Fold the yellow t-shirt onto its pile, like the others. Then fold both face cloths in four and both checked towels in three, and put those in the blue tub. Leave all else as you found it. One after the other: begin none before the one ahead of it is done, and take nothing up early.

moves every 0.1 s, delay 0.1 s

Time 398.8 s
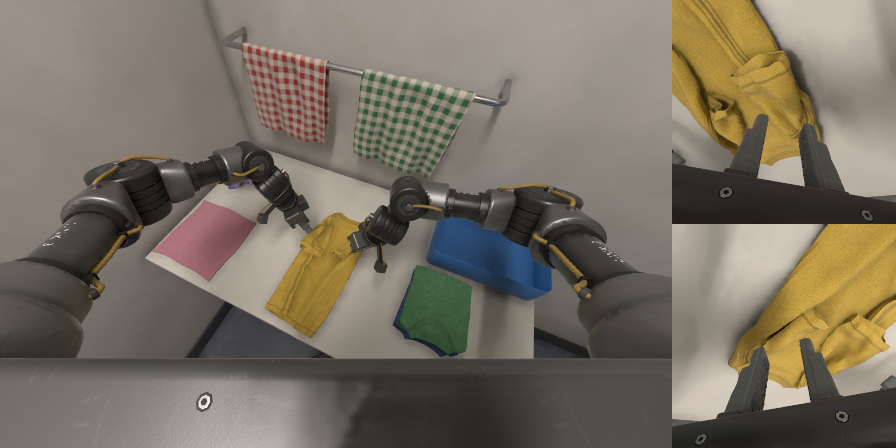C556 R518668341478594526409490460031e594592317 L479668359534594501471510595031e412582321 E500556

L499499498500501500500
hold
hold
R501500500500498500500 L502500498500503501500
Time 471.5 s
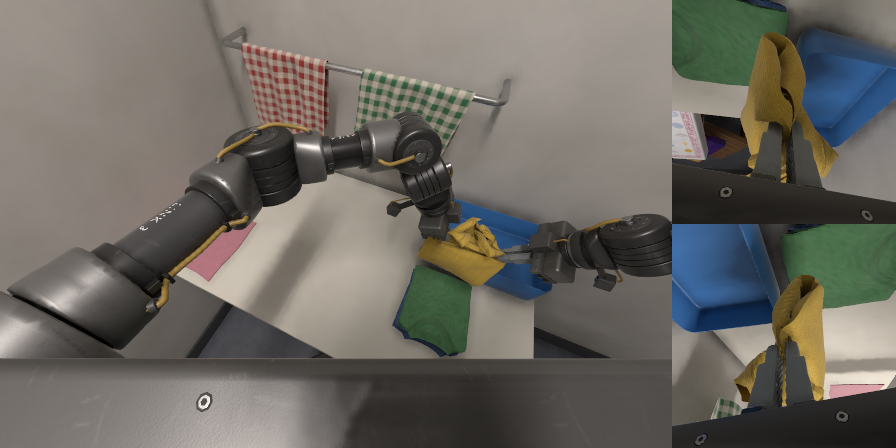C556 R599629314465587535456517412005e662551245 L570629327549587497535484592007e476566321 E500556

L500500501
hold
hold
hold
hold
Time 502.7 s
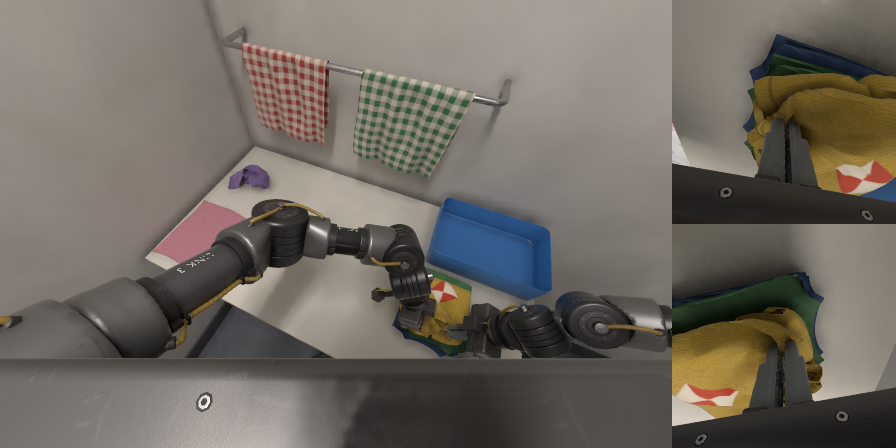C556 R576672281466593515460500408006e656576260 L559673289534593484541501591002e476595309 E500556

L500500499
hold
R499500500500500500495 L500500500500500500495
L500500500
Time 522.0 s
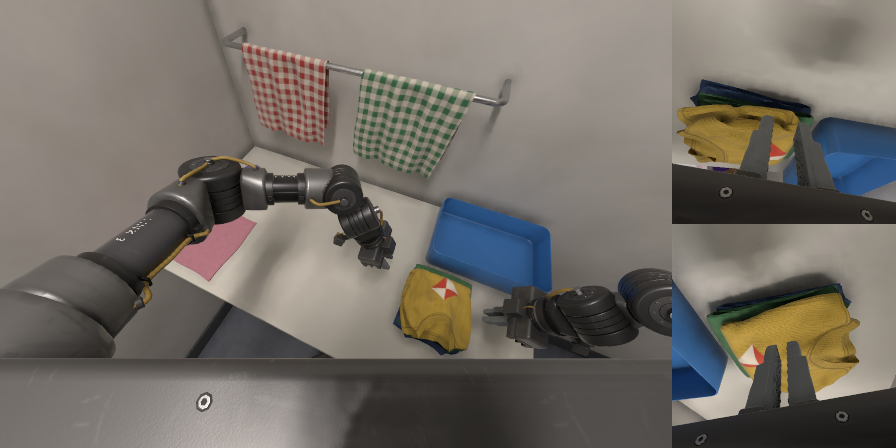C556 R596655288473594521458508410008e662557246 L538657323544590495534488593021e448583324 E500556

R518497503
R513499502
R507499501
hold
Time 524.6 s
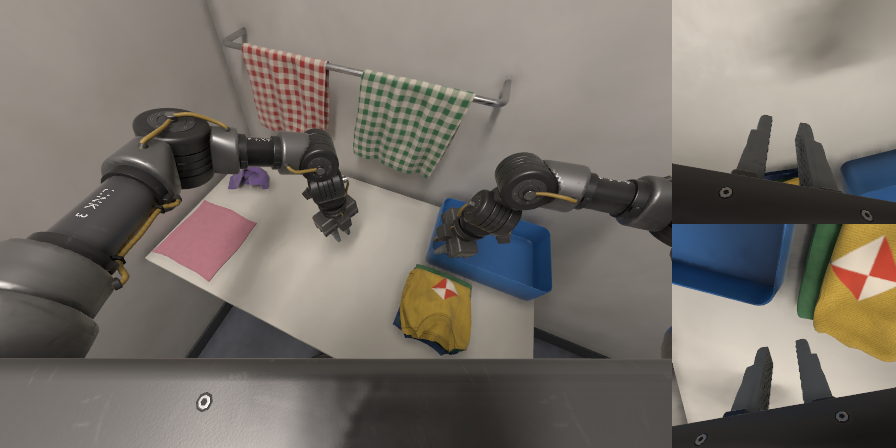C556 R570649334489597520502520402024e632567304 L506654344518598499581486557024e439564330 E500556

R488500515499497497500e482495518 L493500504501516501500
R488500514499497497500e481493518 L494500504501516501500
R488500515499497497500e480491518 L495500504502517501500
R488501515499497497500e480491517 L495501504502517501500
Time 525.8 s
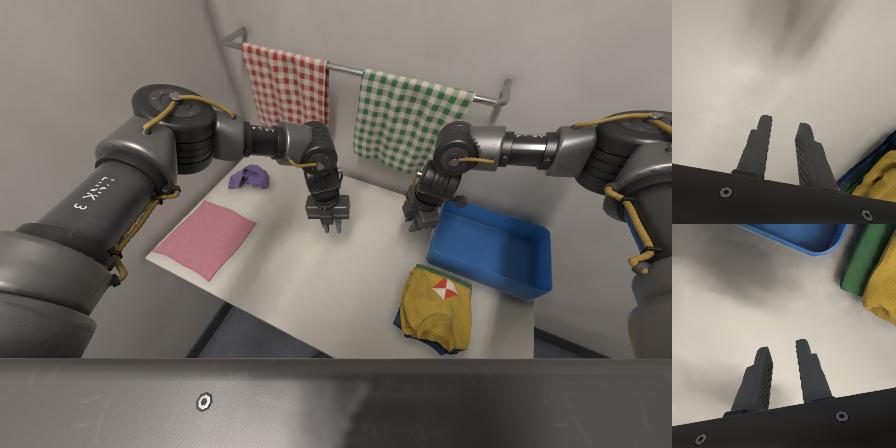C556 R556651352500599513518513402024e607560323 L500655348511599495598489485024e443557330 E500556

R491503510499497497500 L496502502501517502500
R492504509499497497500 L497502502501517502500
R493504509499497497500 L497502502502517501500
R493504508499497497500 L497502502502516501500
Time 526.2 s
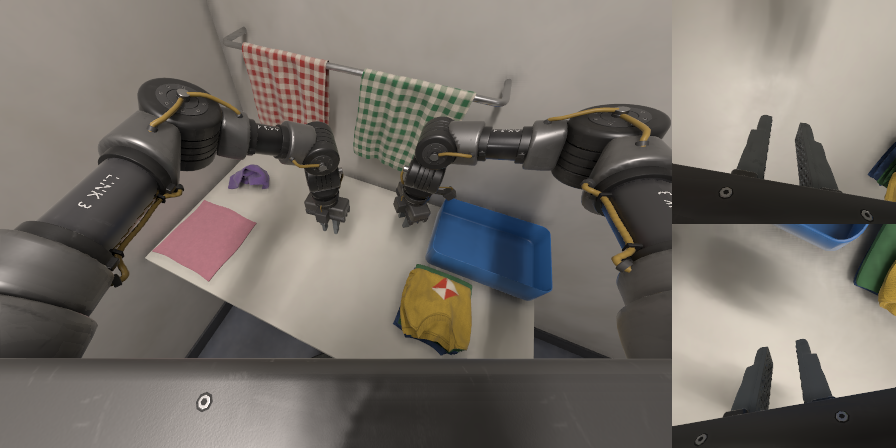C556 R552653356504599511523510403024e599560326 L498656350507600495591491460024e446555330 E500556

R493504508499497497500 L497503502502516501500
R494505507499497497500 L498503501502517501500
R495506506499497498500 L498503501501517501500
R495506506499496498500 L499503501501516501500
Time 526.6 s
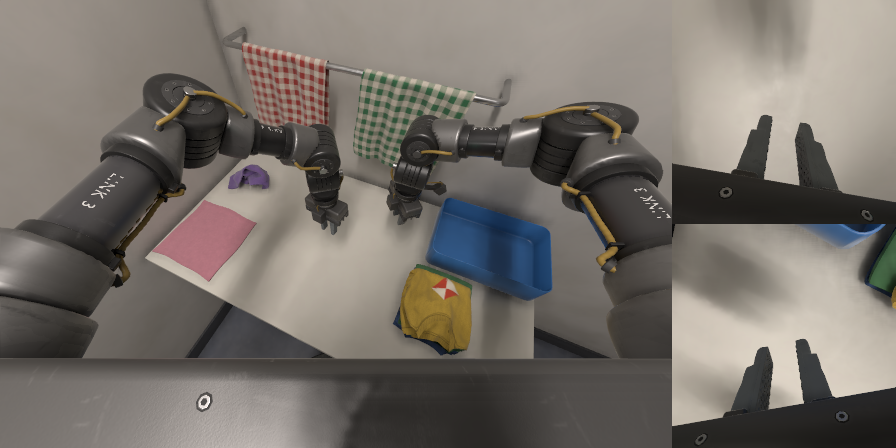C556 R549655360508599509528507404024e592561328 L497658350505600496579494438024e448554330 E500556

R495506506499496497500 L499503501502516501500
R496506505499497497500 L498504501502516501500
R497507503499497497500 L498504501502517501500
R498507502499497497500 L499504500502517501500
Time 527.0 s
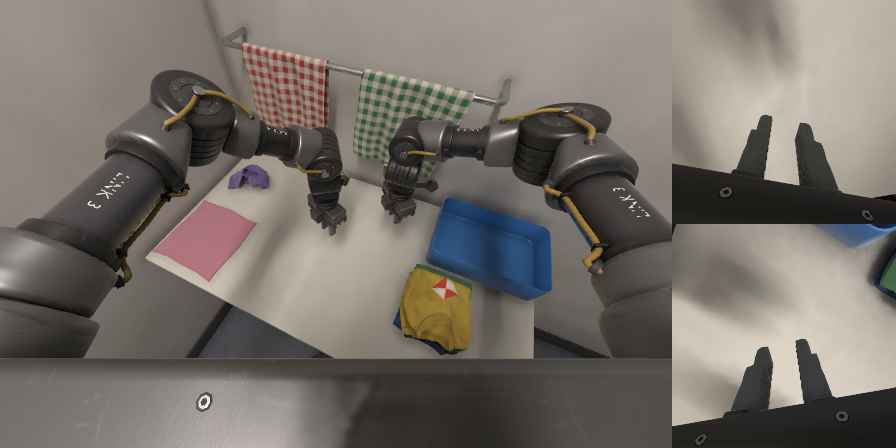C556 R548658362511599508533504406024e585563329 L496659351502600497561497421024e451553330 E500556

R498507501499497497500 L500504500501515501500
R499507501499498498500 L500504500501513501500e503505500
R499505501499498498500 L500503500501510501500
R500503501 L499502500501507501500
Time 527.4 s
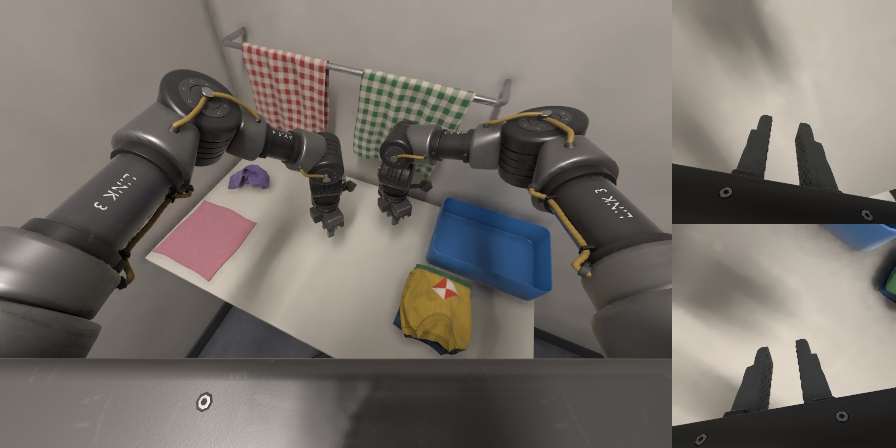C556 R547661363514599507537501407024e581564329 L496661351500600499542499409024e452554330 E500556

L500501500501504500500
hold
R500500500
hold
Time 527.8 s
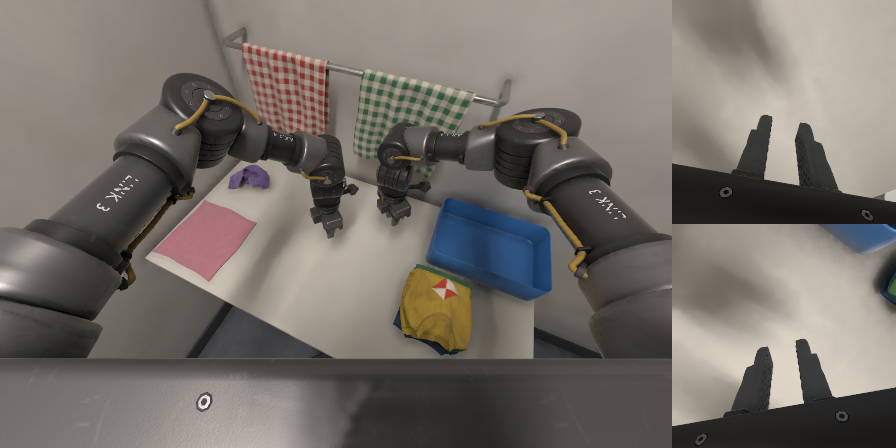C556 R547662363515599507538500408024e580565329 L496662351500600500538500407024e452554330 E500556

hold
B500500505
B500500515
B500500527
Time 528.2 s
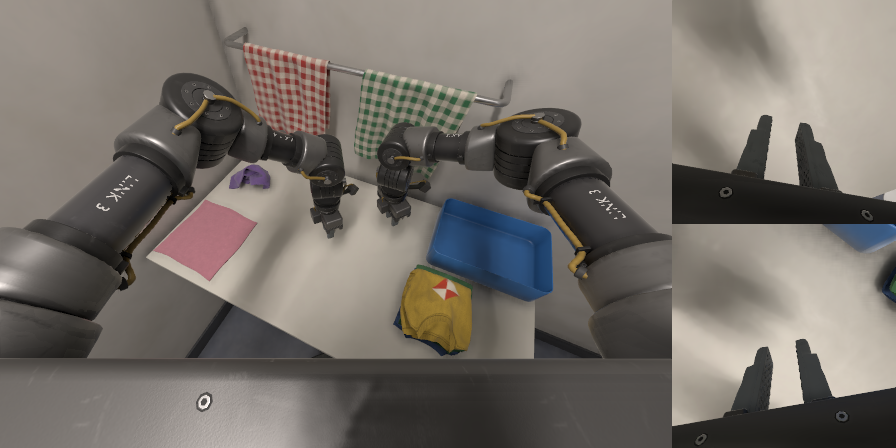C556 R547662363515599507538500408024e580565329 L496662351500600500538500407024e452554330 E500556

L498500500 B500500538
R497500500 L497500500 B500500548
B500500555
B500500563
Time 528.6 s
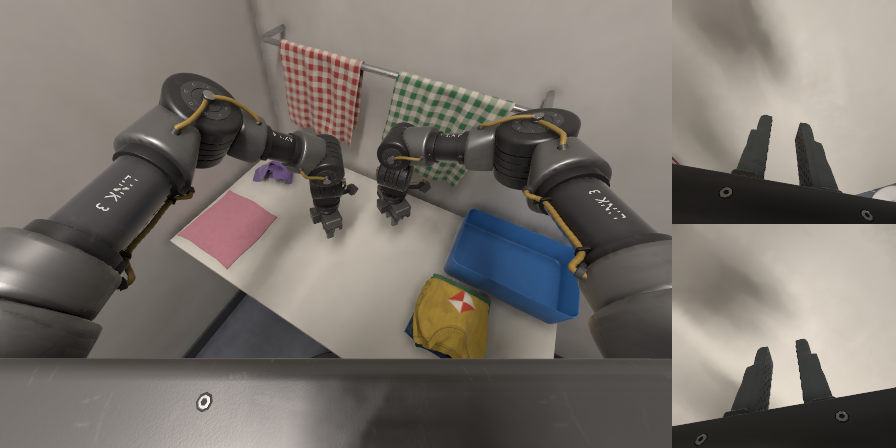C556 R546662363515599507538500408024e580565329 L496662351500600500538500407024e452554329 E500556

R499499500 B500500569
L499500499 B500500573
B500500577
R499499499500499499500 B500500579
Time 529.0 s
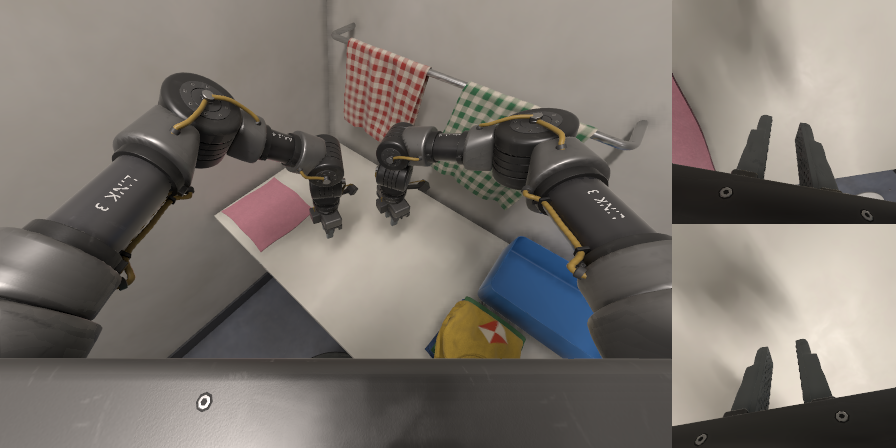C556 R546662363515599507538500408024e580565329 L496662351500600500538500407024e452554329 E500556

L499499500 B500500579
R500500500 B500500577
R501500500 B500500574
L501500499 B500500569
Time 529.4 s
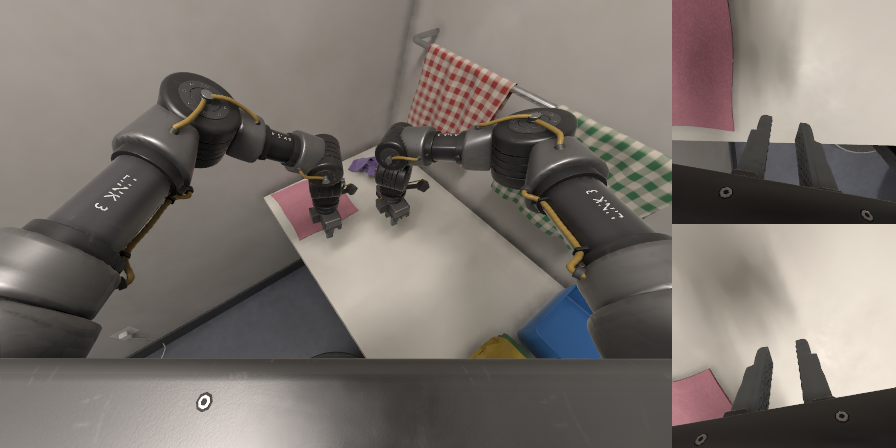C556 R546662363516598507539500408024e579565329 L496662351500600500538500407024e452554329 E500556

B500500563
B500500554
R501500499 B500500546
R502500499 B500500537
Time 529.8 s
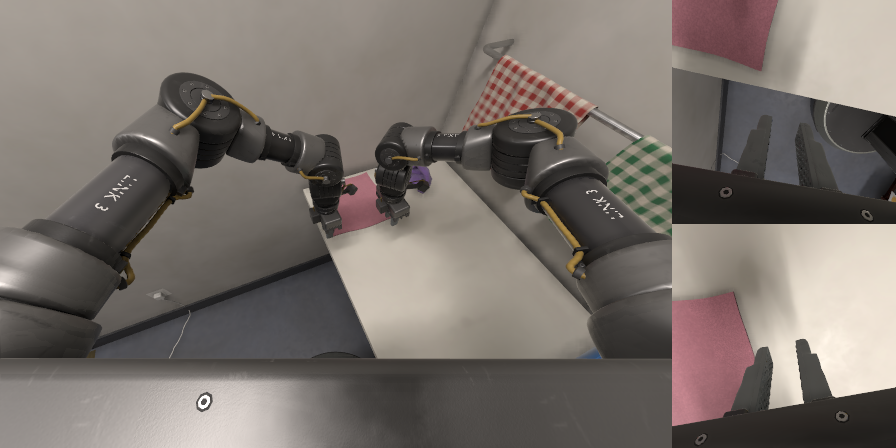C556 R546662363516598507539500408024e580565329 L496662351500600500538500407024e452554329 E500556

L502499500 B501500527
B501500516
R502500500500501501500 L502500500 B502500505
B509500498
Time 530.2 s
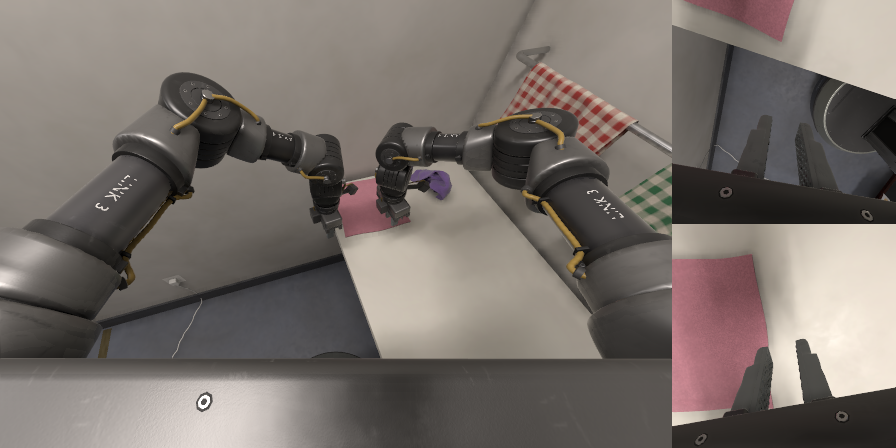C556 R547662363516599507538500408024e580565329 L496662351500600500538500407024e452554330 E500556

B523500493
B537500491
B547499489
B552499487
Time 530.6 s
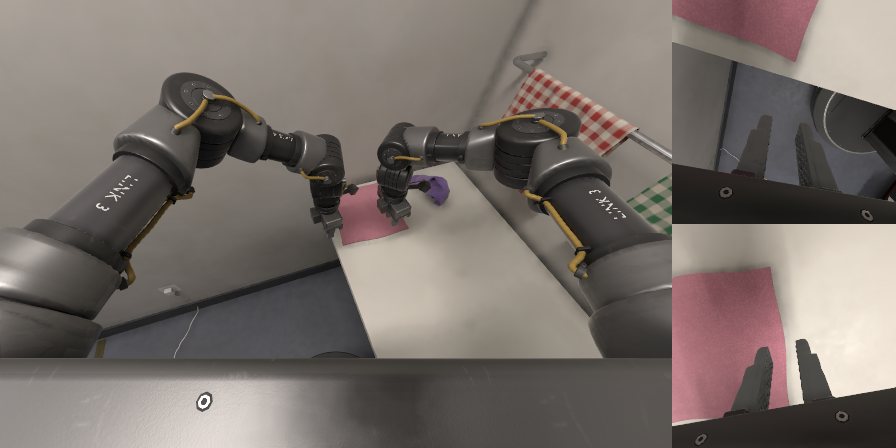C556 R547662363515599507538501408024e581565330 L496661351500600500538500407024e452554330 E500556

B554499488
B551499489
B542500490
B531500493
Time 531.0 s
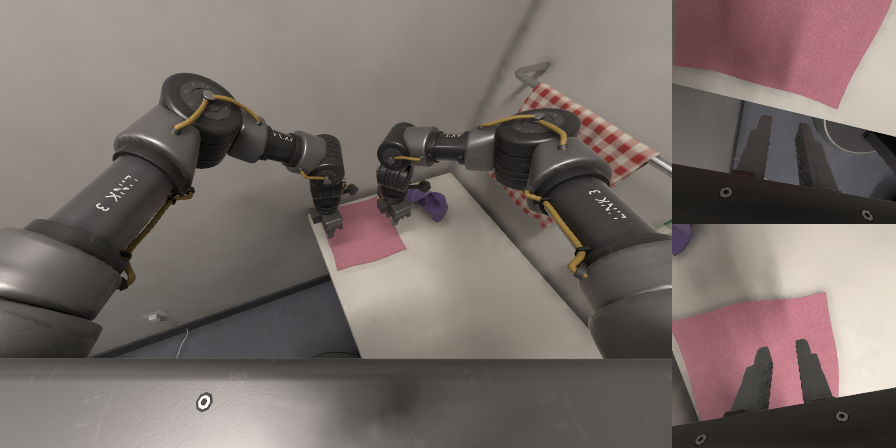C556 R547662362515599506538500407024e580565328 L496662350500600500538500407024e452554329 E500556

B517500496
hold
hold
hold
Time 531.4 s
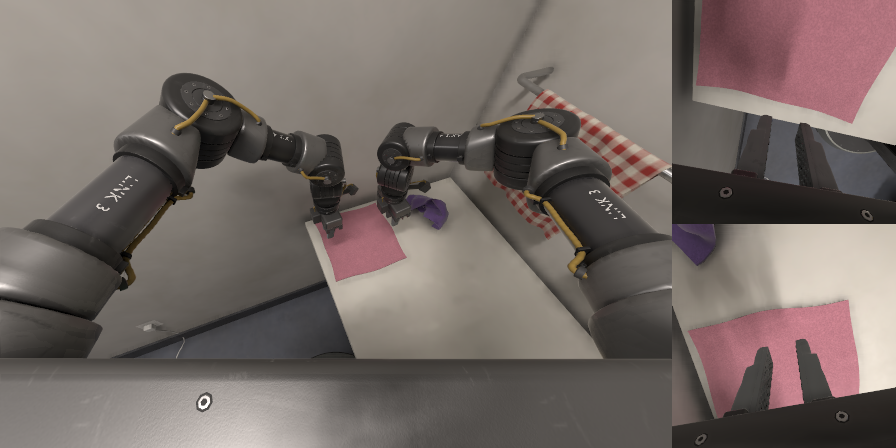C556 R547662363515599506538500407024e580565329 L496662351500600500538500407024e452554329 E500556

hold
hold
hold
hold
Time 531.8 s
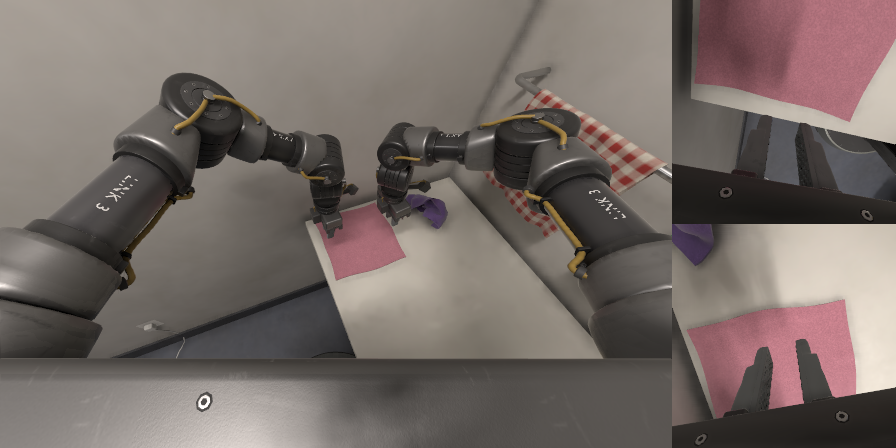C556 R547662362515599506538500408024e580565328 L496662351500600500538500407024e452554329 E500556

hold
R500503502 L500504499
R501509507500501501500 L500511501500501500500
R502515512 L500517503e501517498
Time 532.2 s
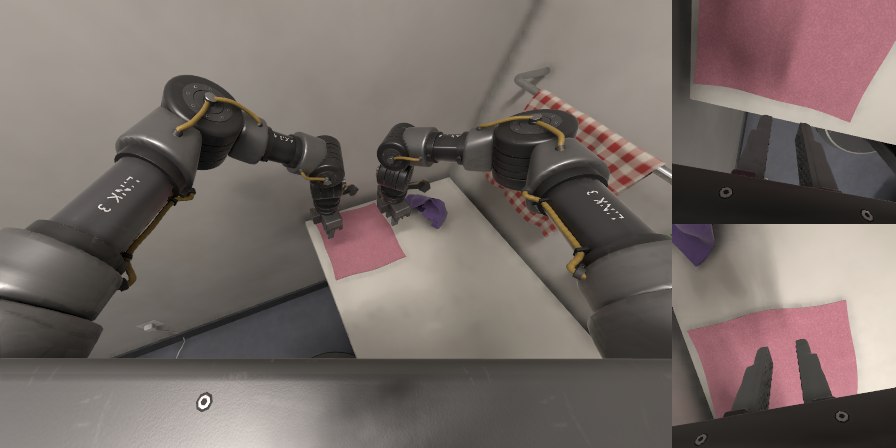C556 R547663365515599507538501407024e579566330 L496664351500600500537500407024e453556330 E500556

R503519514499501501503 L500521504500501500503e500523497
R502523513499502502500 L499525503500502500500e503525496
R502524511500502502500 L499527502e505526495
R503526508 L500527501501502500500e506525494
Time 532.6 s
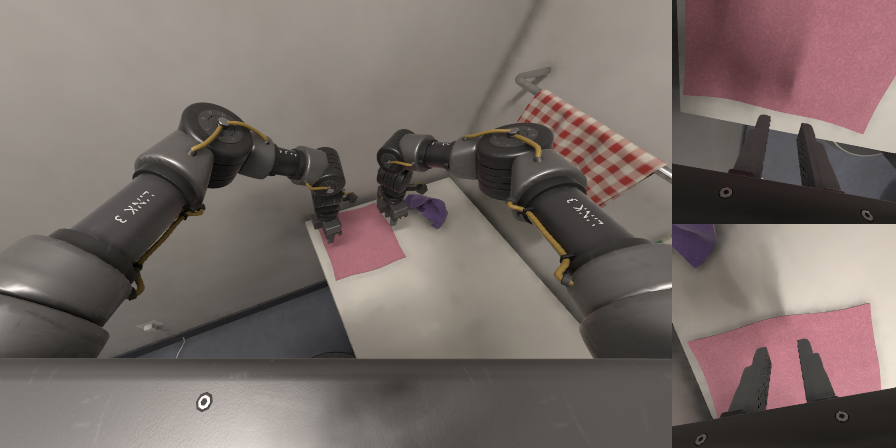C556 R548673370513599505535500406027e574573328 L496674352500600500535500406027e454566328 E500556

R502527505500501501500 L500527500e505525493
R502526503 L500525500e505525493
R501523502 L500522500e505522493
R501518501 L500516500e504516494
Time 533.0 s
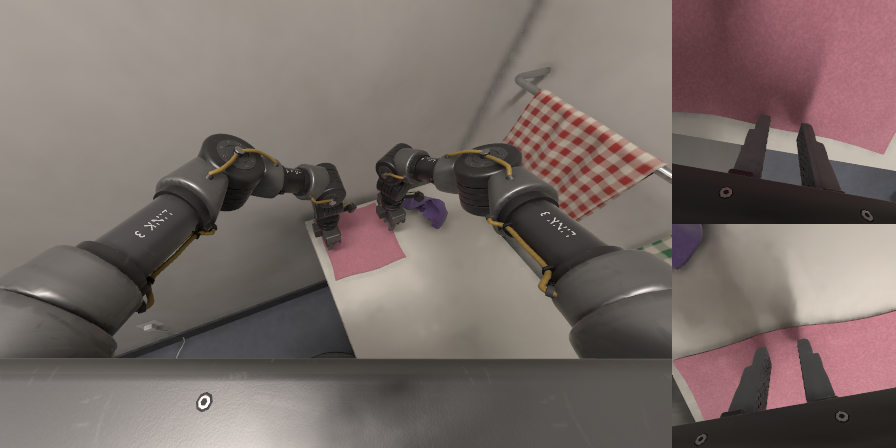C556 R549684371512599504534500406027e568581326 L496685353500600500534500406027e457577324 E500556

R500513500 L500511499e503512496
R500507500 L500506500e501507497
hold
hold
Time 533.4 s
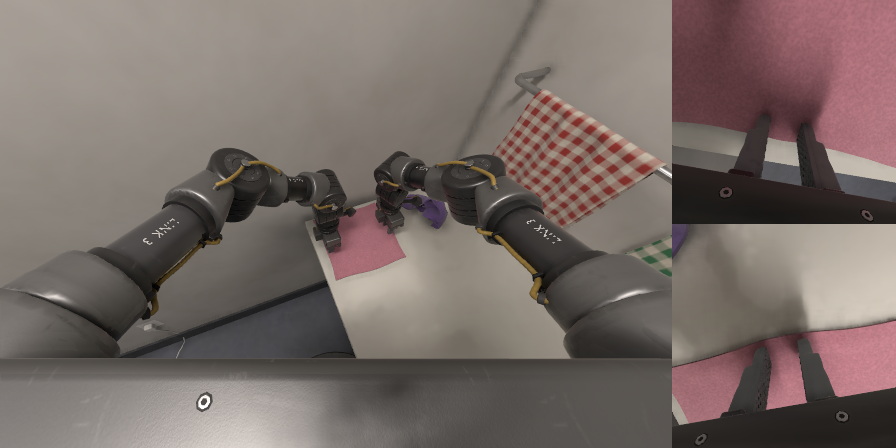C556 R549688372512599505534500406027e565584325 L496688353500600501534500406027e457580323 E500556

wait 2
R500501500 L500501500
R500502500
R500503500 L500502500
hold
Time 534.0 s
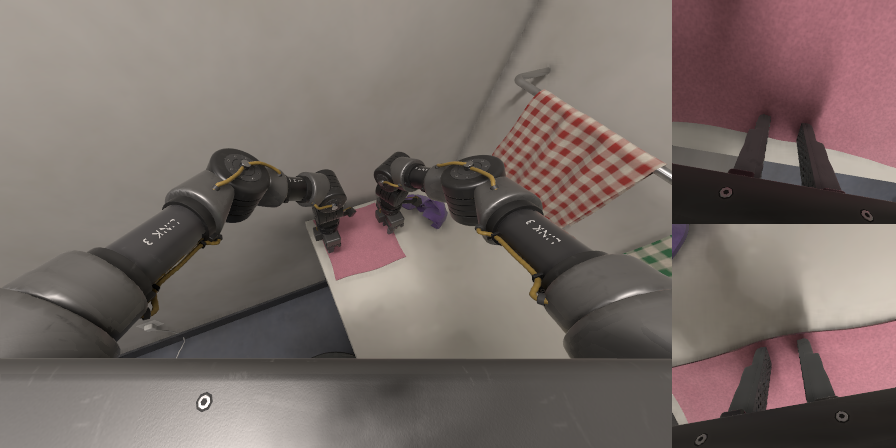C556 R549688372512599505534500406027e565584325 L496688353500600501534501406027e458580323 E500556

R500503500
L500502500
hold
R500503500500500500496 L500502500499500500496
hold
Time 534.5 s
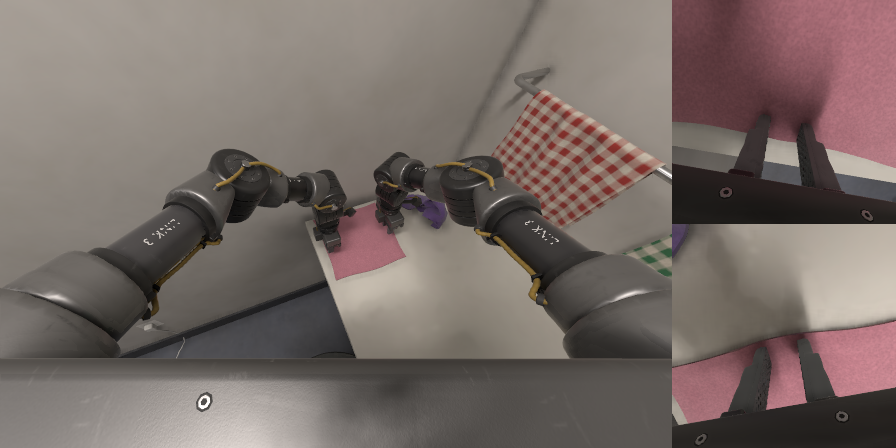C556 R549688372512599505534500406027e565584325 L496688353500600500534500406027e458580324 E500556

L500503500500500500500
hold
L500502500
hold
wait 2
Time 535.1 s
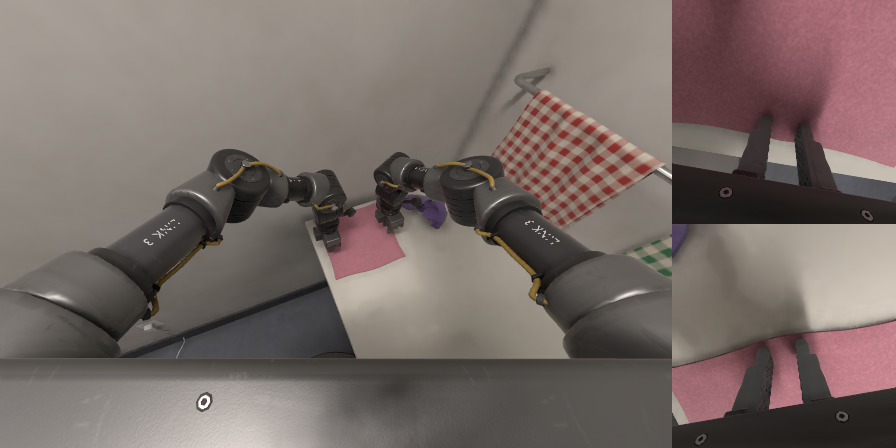C556 R549688372512599505534501406023e565584325 L496688353500600501534500406023e458580324 E500556

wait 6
L500503500
hold
L500502500
hold
hold
hold
L500503500
hold
L500502500
hold
hold
hold
hold
hold
L500503500
hold
L500502500
hold
hold
hold
L500503500
hold
L500502500
hold
hold
hold
hold
L500503500
hold
L500502500
hold
hold
hold
L500503500
hold
L500502500
R500504500500500500496 L500502500500500500495
hold
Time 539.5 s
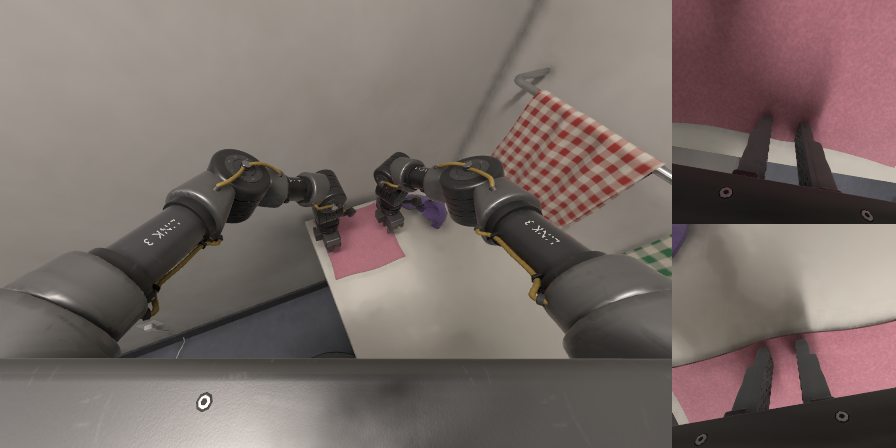C556 R549688372512599505534501406023e565584325 L496688353500600501534500406023e458580324 E500556

R501503500500500501496 L500503500
R501503500500500500497
L500502500
hold
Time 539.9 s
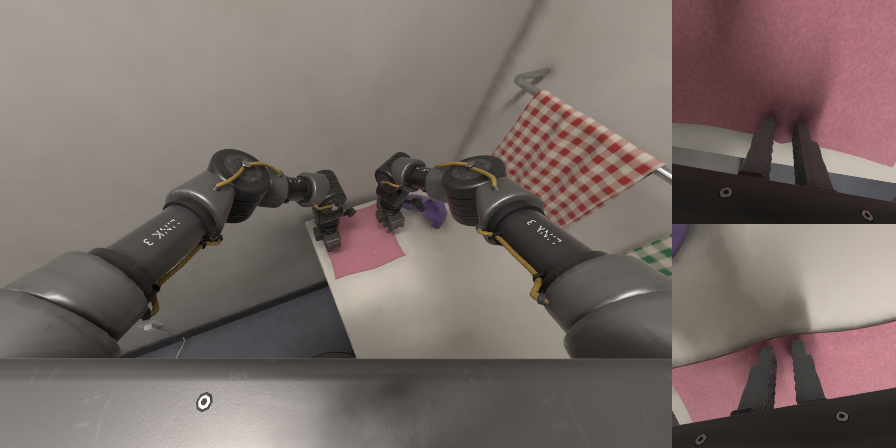C556 R549688372512599505534501406016e565584325 L496688353500600501534501406019e457580324 E500556

R500503500499500500497 L500503500499500500496
hold
L500502500500500500497
hold
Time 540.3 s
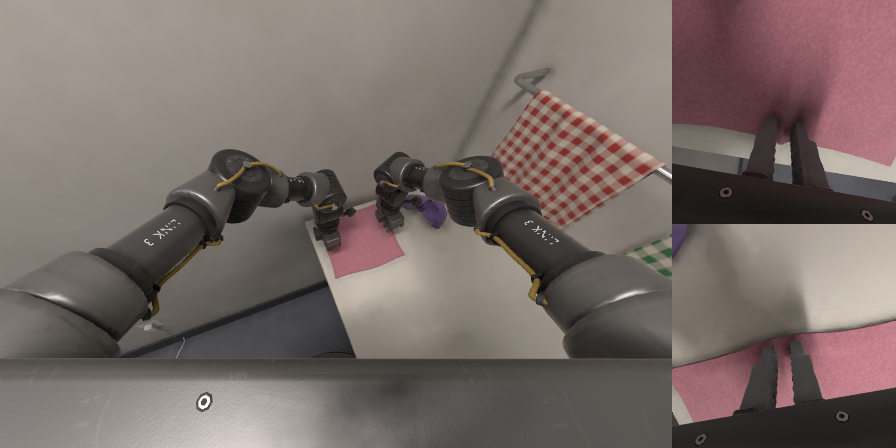C556 R549688372512599505534500406014e564584325 L496688353500600500534500406012e458580324 E500556

R500503499500500500496 L500503500500500500497
hold
R501504499500500500497
L499502500
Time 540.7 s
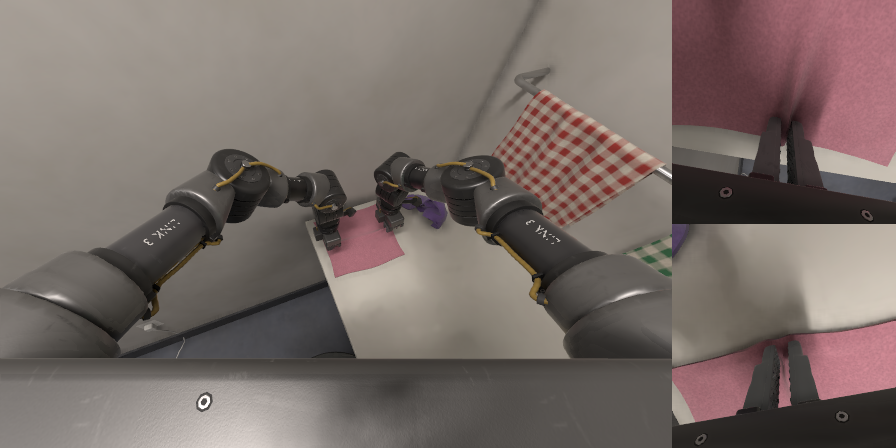C556 R549688372512599505534501406007e565584325 L496688353500600501534501406008e458580324 E500556

R501503500 L500502500499500500497
hold
L500503500
R501504499
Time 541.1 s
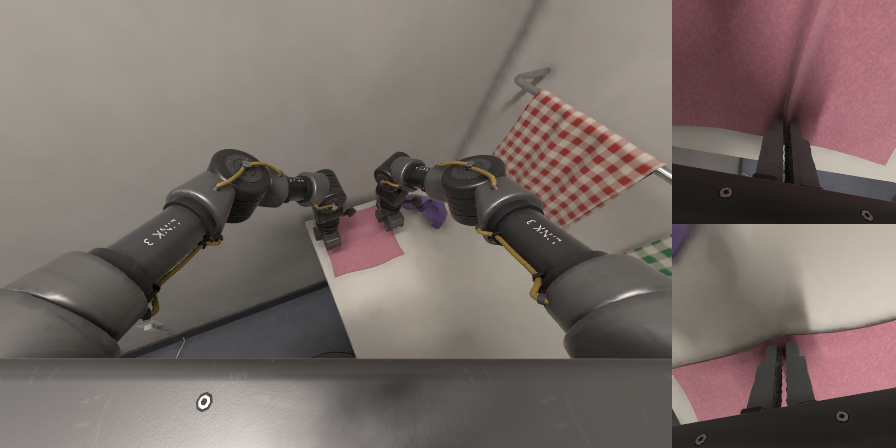C556 R549688372512599505534501406006e565584325 L496688353500600500534500406004e458581324 E500556

hold
R501503499 L500502500500500500490
hold
R501503500499500500495 L500503500
hold
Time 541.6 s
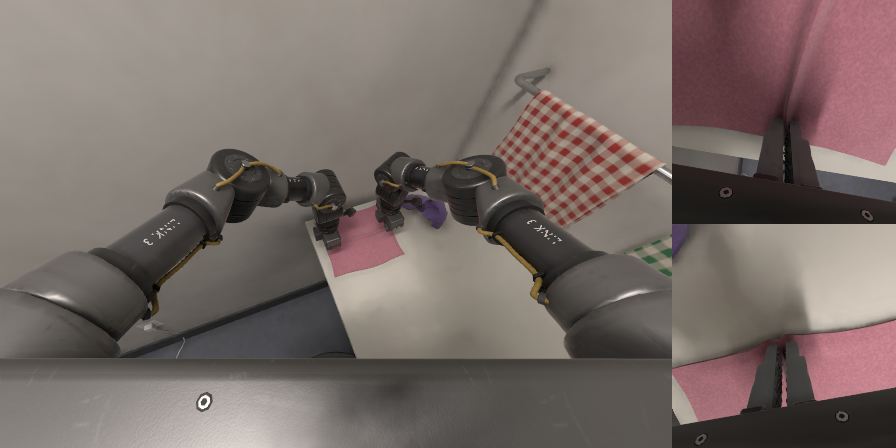C556 R549688372512599505534501406006e565584325 L496688353500600500534500406004e458580324 E500556

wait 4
L500502500
hold
hold
L500503500
hold
hold
R501499500 L500498500
R501493500500501501500 L500492500
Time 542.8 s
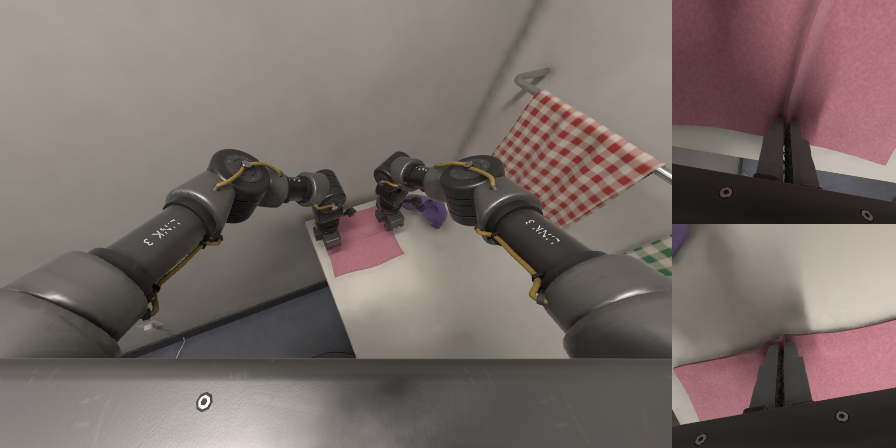C556 R549688372512599505535500406003e565584325 L496688353500600500534500406004e457580324 E500556

R501485500 L500484500
R500477500499500501500 L500477500500500501500
R501473500499500501500 L500473500
R501472500499500502500 L500471500
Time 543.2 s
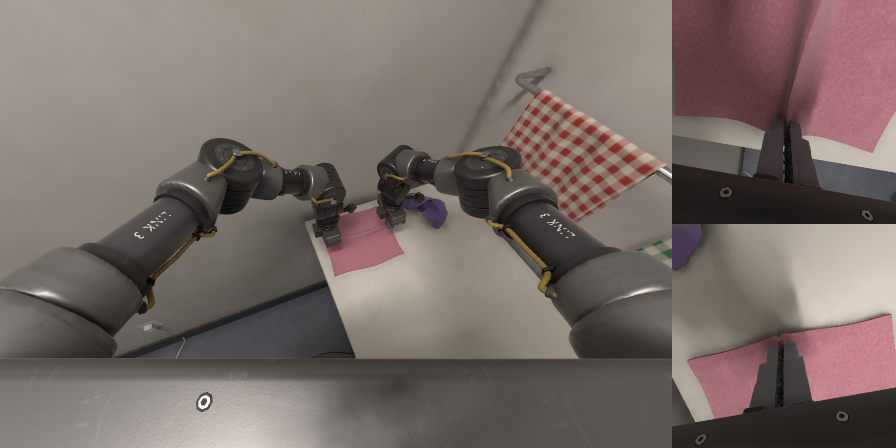C556 R549680372510599504534500406003e572577327 L496681353500600500534500406004e454573326 E500556

R501472500 L501470501
R501471500499500501500 L502471500
R502471498 L503471498
R503472496 L503471496
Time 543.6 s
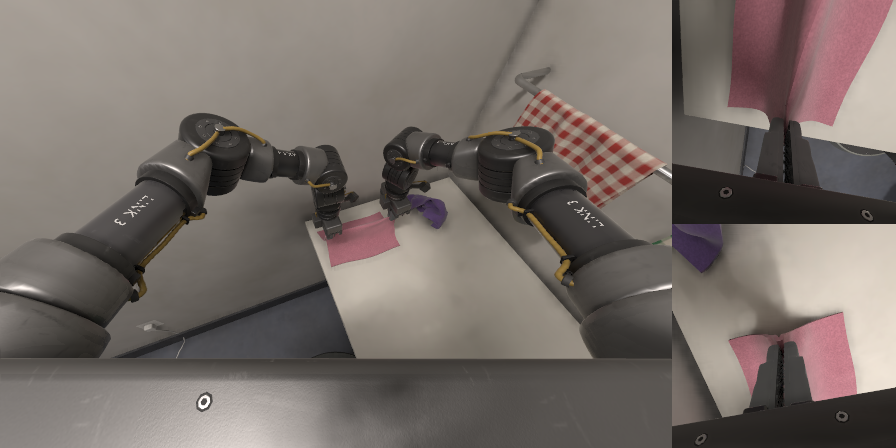C556 R549668372508600504534501406003e579569329 L497668353500600500534500406004e451564328 E500556

R504473494 L503473494
R504476494 L503476494
R504482495 L503482494
R503487496 L503488496
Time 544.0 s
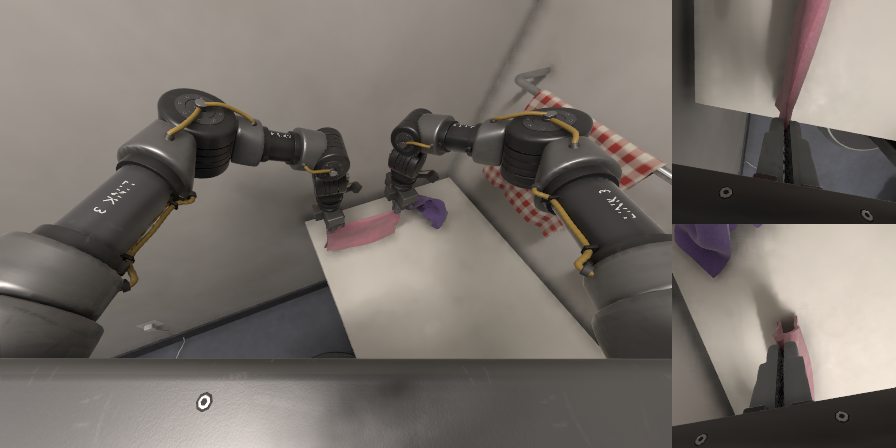C556 R551657370508600504534501406003e585562329 L498656351500600501534501406004e449557330 E500556

R501493498 L502494498
hold
hold
L499500500
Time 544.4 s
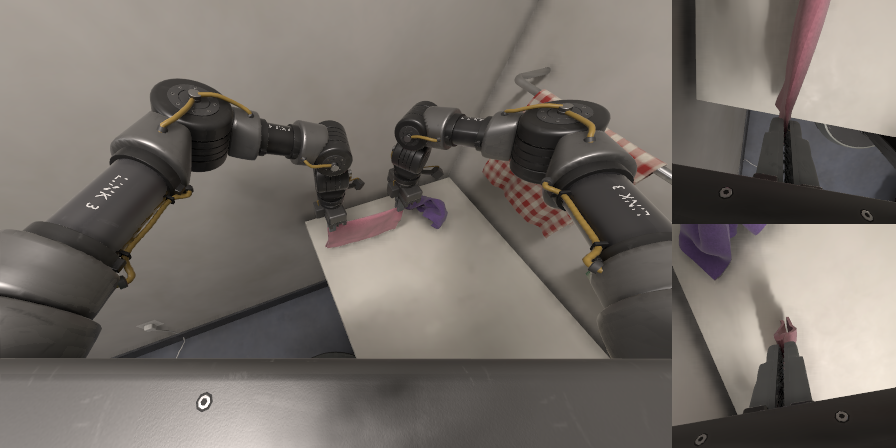C556 R551654369508600503534500406003e586561329 L499654350500600500534500406004e450556330 E500556

hold
hold
hold
hold
